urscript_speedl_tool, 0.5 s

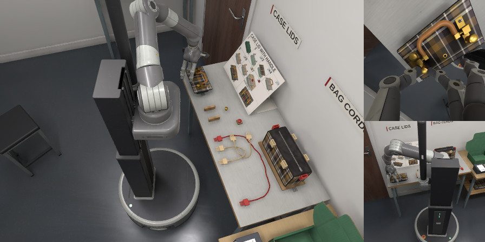R 58 1265 1225, 0 100 0, -40 0 -92, 13, tips 0 -19 176, 30 95 176, 0 17 179, -30 96 176. Base. Camera 2164, -1 84 54, 100 1 0

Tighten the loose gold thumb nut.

speedl(in_tool([-0.001, 0.000, -0.002, 0.00, 0.00, 0.01]), a=5)
rq_move(227)
set_thumb([0.000, -0.015, 0.004])
set_index([0.000, 0.000, 0.000])
set_middle([0.000, 0.026, 0.008])
set_ring([0.000, 0.000, 0.000])
set_base([0.000, 0.000, 0.000])
